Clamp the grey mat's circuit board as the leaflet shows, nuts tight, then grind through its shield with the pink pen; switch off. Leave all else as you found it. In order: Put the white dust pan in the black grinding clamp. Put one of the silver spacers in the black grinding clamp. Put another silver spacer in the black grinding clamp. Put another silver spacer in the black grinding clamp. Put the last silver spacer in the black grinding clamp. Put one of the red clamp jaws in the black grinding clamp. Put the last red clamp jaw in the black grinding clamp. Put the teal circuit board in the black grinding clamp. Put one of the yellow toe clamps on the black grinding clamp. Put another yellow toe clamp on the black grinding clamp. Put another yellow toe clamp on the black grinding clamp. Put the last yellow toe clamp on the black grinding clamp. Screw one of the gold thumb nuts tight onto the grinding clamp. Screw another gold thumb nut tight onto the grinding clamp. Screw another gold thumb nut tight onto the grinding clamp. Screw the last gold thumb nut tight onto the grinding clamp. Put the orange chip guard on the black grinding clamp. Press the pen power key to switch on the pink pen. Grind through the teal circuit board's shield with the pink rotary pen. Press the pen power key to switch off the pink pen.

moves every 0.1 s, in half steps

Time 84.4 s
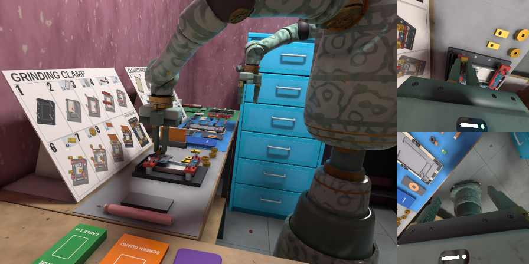C516 R559549539500600500571500571110e619464568 L476572428500600500598500478013e511477379

L500498500502500500508e498494502
L500500498500500500500
L500500500
L502494500500496500500
L502480502500490500500
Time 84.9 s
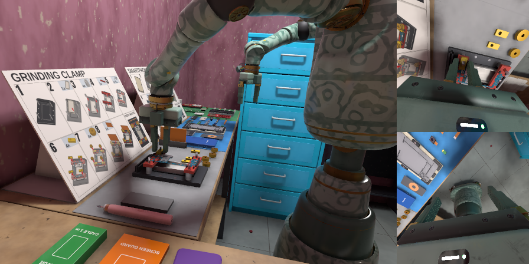C516 R559549539500600500571500571110e619464568 L476571428501600501598500479021e511476379

L511468511500474500500
L524460528500454500500
L537462544500438500500
L546472555500430500500
L550482563500426500505
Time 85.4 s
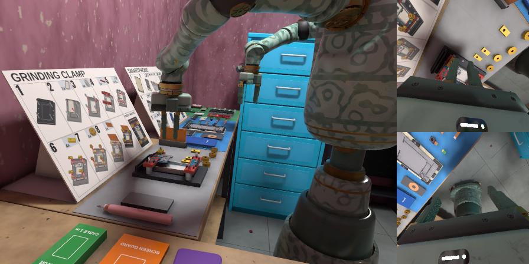C516 R559549539500600500571500571110e619464568 L483563437500600501597500524021e512474378

L552492563500426500500
L552502563500426500500
L552510563500426498500e479516544
L550518561500426498500
L548528559500426500500
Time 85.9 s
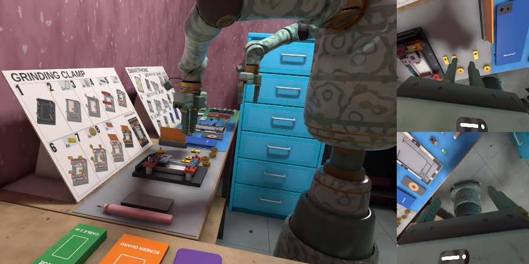C516 R559549539500600500571500571110e619464568 L497564453500600500559500580026e507478388

L539538545500434500500
L524540526500448500500
L511536511500466500500
L504526502
L500514500
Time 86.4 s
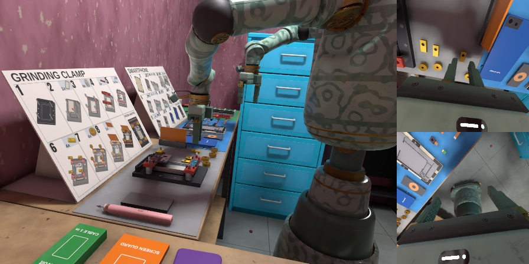C516 R559549539500600500571500571110e619464568 L503573460500600500523500597026e506485396

L500506500
hold
hold
hold
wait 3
L500516498
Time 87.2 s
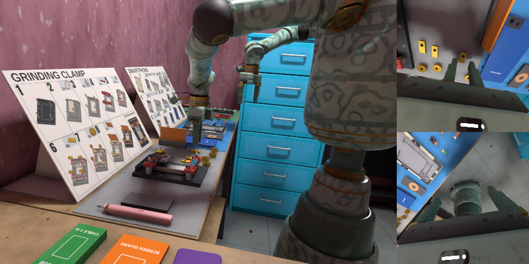C516 R559549539500600500571500571110e619464568 L503574460500600500523500597026e506486396

L500530498
L500530498
L500524500500500502500
L500516500
L500510500
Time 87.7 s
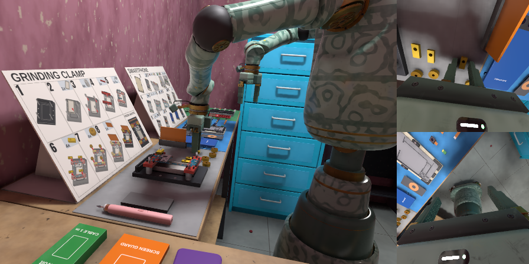C516 R559549539500600500571500571110e619464568 L502581460500600500523500597026e506489398

hold
L502500500
L502500500500500500483
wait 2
L500498500500500500495
L500498500500500500494
hold
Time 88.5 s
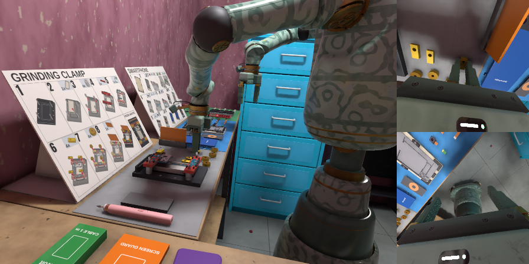C516 R559549539500600500571500571110e619464568 L502582460500600500523500597013e506490398

hold
L502490498502504500500
L502480496502512500500
L499466490500528500500
L501454478498546500500
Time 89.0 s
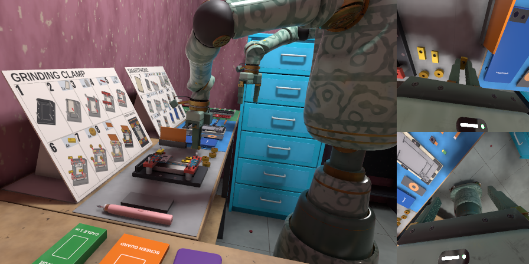C516 R559549539500600500571500571110e619464568 L502576459499600501538500593013e506487396

L499448460500562500500
L500450444500572500500
L502456434500576498500
L501462430498576498500
L499470426498576500500
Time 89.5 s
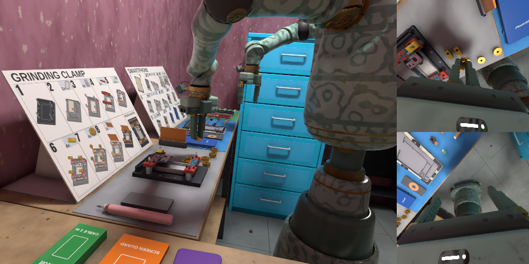C516 R559549539500600500571500571110e619464568 L502565444500600501584500554013e511476380

L501476422500576500500
L501484420500576500500
L501492422500574500500
L500506438500564498500
L499516458498548500500
